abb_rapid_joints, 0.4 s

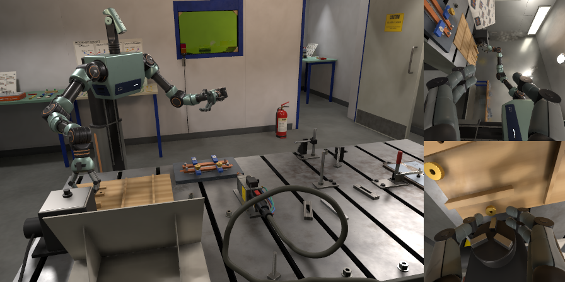R joints 9 59 70 48 -78 -45, 454 -678 93, 13 -21 -97, 87 49 2, 39, tips 0 -28 145, 12 28 147, -12 28 147. L joints 30 19 74 107 -99 100, 545 143 296, -6 -100 -4, -7 -4 100, 64, tips 0 41 146, 12 -40 147, -12 -40 147. Torso joints 774. Base. Camera 1455 -1427 707, -45 83 -34, 88 47 -4
T_ROB_R: MoveAbsJ [9.3,58.9,69.9,48.4,-77.7,-44.9], vmax, fine, tool0;
T_ROB_R: g_MoveTo 39.4;
T_ROB_R: Set_thumb [0.0,-28.5,145.0];
T_ROB_R: Set_index [11.5,28.0,146.7];
T_ROB_R: Set_middle [-11.5,28.1,146.9];
T_ROB_L: MoveAbsJ [29.9,18.6,73.9,106.6,-99.2,100.2], vmax, fine, tool0;
T_ROB_L: g_MoveTo 64.1;
T_ROB_L: Set_thumb [0.0,41.2,145.7];
T_ROB_L: Set_index [11.5,-39.9,146.6];
T_ROB_L: Set_middle [-11.5,-39.9,146.6];
Set_torso [773.6];
Set_base [0.0,0.0,0.0];

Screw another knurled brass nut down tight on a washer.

T_ROB_R: MoveAbsJ [9.0,57.8,65.9,47.7,-73.8,-52.0], vmax, fine, tool0;
T_ROB_R: g_MoveTo 39.6;
T_ROB_R: Set_thumb [0.0,-28.8,145.0];
T_ROB_R: Set_index [11.5,28.2,146.0];
T_ROB_R: Set_middle [-11.5,28.1,146.8];
T_ROB_L: MoveAbsJ [29.9,18.6,73.9,106.6,-99.1,100.2], vmax, fine, tool0;
T_ROB_L: g_MoveTo 63.9;
T_ROB_L: Set_thumb [0.0,40.7,145.3];
T_ROB_L: Set_index [11.5,-39.7,146.8];
T_ROB_L: Set_middle [-11.5,-39.7,146.8];
